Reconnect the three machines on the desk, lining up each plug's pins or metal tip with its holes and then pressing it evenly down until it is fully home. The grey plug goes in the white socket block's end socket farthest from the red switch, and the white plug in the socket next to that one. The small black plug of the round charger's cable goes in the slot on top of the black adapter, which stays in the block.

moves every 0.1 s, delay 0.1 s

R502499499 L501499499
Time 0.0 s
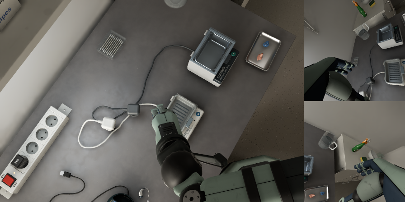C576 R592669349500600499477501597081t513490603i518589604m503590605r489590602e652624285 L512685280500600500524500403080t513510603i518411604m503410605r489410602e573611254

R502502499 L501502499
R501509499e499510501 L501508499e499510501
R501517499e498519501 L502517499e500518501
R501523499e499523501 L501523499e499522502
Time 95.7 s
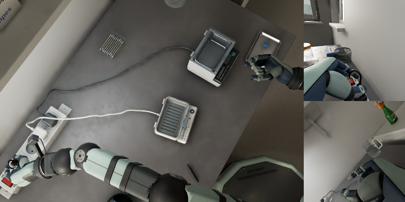C576 R572712327405494470470516594017t513518604i513561605m505536562r492534555e696715317 L404730263434561544556502583013t513479605i512443605m505464561r492466555e514680244

L502499500t499501500
L502503500t500499500
L502506499t500497500i500502500
L501505499t501494500i501505500
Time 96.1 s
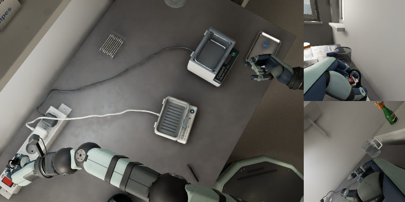C576 R572712327405494470470516594017t513518604i513561605m505536562r492534555e696715317 L405732263434561544556502583013t512479604i512443605m506464563r492466555e514681244

hold
Lt501500500i500505500
L502498498t500501500i500505500
Li500505500
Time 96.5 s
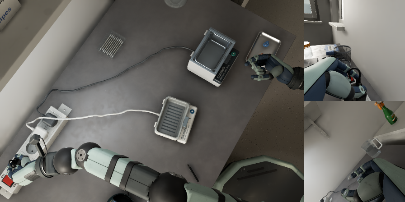C576 R572712327405494470470516594017t513518604i513561605m505536562r492534555e696715317 L405733263434561544556502583009t513478605i513449606m506464563r492466555e513681244

Li501506500
Li501506500
Lt500497500i500503500
Lt500491498i501507497m500500499r500500499
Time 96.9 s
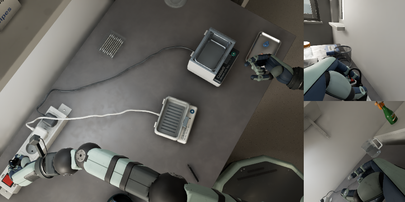C576 R572712327405494470470516594017t513518604i513561605m505536562r492534555e696715317 L404733263434561544556502583008t513479605i513453606m506464563r492466555e513681244

Lt501486497i502511496m500500497r500500498
Lt501484496i502514495r500500497
Li502513495m500500497
Lm500500497r500500498
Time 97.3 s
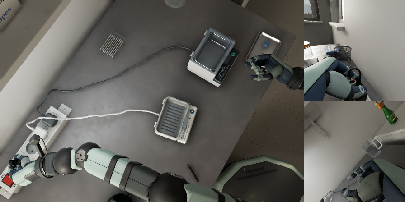C576 R572712327405494470470516594017t513518604i513561605m505536562r492534555e696715317 L404733263434561544556502583005t513477605i513454606m506464559r492466553e513681244

Lr500500498
Lm500500497r500500498
hold
Lm500500497r500500498
hold
L502499500
Lm500499498r500499498
hold
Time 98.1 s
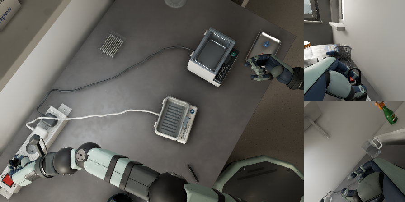C576 R572712327405494470470516594017t513518604i513561605m505536562r492534555e696715317 L404733263434561544556502583006t513476605i513453606m506463554r492466548e513681244

hold
L502497500
Lr500499499
L502496499
L502495499t501490497i502511496
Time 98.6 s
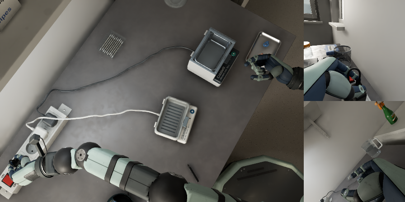C576 R572712327405494470470516594017t513518604i513561605m505536562r492534555e696715317 L404732263434561544556502583006t512476605i513453606m506462553r492465547e514681244

Lt501491498i501509497
Lt502489497i502511496
Lt502488497i502512496
Lt502487497i502513496
Lt502486496i502514495r500499500
L502498499
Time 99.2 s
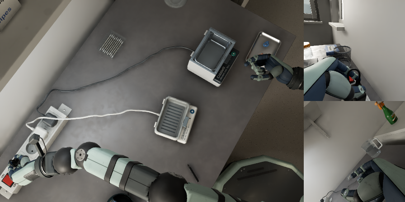C576 R572712327405494470470516594017t513518604i513561605m505536562r492534555e696715317 L404732263434561544556502583005t511476605i513453606m506462553r492464547e514681244

L502500499t503486496
Lt502491498i501507497m500500502r500501502
Lt502500499i500495499m500500504r500502505
Lt501507500i499486499m500502507
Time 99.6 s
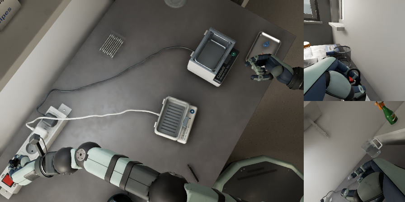C576 R572712327405494470470516594017t513518604i513561605m505536562r492534555e696715317 L404732263434561544556502583006t511476605i513453606m506462554r492464548e514681244

Lt501508500i499485499m500501507r500501505
L502499498t501507500r500501505
Lt501503500i500495500
Lt500501500i500499500m500500502
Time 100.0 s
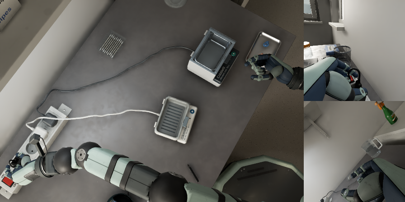C576 R572712327405494470470516594017t513518604i513561605m505536562r492534555e696715317 L404732263434561544556502583020t512483604i512438605m506464561r492466554e513681244

L503498498t500501500
L509495495t500504500i500496500
L514491491t500506500i500494500
L518488490i500495500
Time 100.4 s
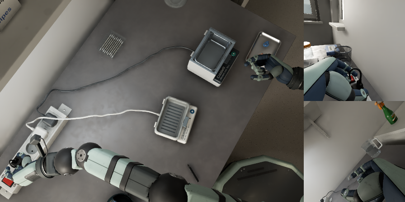C576 R572712327405494470470516594017t513518604i513561605m505536562r492534555e696715317 L406732262434561544556502583023t513485604i512436605m506464563r492467556e514676241

L519488489t500501500i500499500
L521485488t500503500i500498500
L523483486t500506500i500495500e509471486
L525481484t500509500i500491500
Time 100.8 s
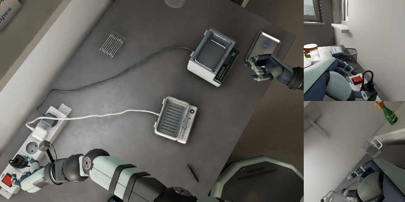C576 R572712327405494470470516594017t513518604i513561605m505536562r492534555e696715317 L415727257434561544556502583029t513489604i512432605m506464563r492467556e517663234

L527479484t500511500i500489500e515469490
L528479483t500509500e520468497
L526480483i500495500e522470503
L516488489500499500500e514483504
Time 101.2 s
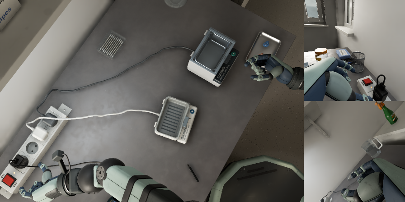C576 R572712327405494470470516594017t513518604i513561605m505536562r492534555e696715317 L426718251434561544556502583046t512501605i512421605m506464563r492467556e526649231

hold
L500500499
hold
hold
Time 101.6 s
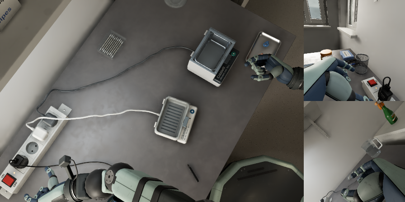C576 R572712327405494470470516594017t513518604i513561605m505536562r492534555e696714317 L428717249433561543556502583048t513502605i512419605m506464563r492467556e527647231

hold
L502498500
hold
L501499500
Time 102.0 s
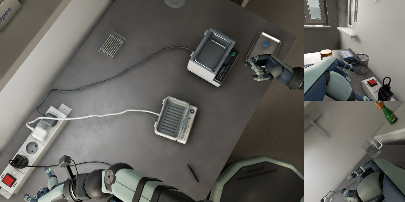C576 R572712327405494470470516594017t513518604i513561605m505536562r492534555e696714317 L428716249433561543556502583048t513502605i512419605m506464563r492467556e527647231

L501499500
hold
hold
hold
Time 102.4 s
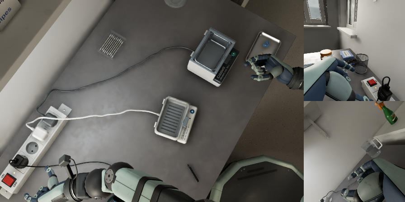C576 R572712327405494470470516594017t513518604i513561605m505536562r492534555e696714317 L428716249433561543556502583048t513502605i512419605m506464563r492467556e527647231

hold
hold
hold
hold
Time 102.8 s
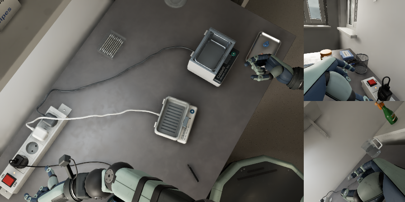C576 R572712327405494470470516594017t513518604i513561605m505536562r492534555e696714317 L428716249433561543556502583048t513502605i512419605m506464563r492467556e527647231

done
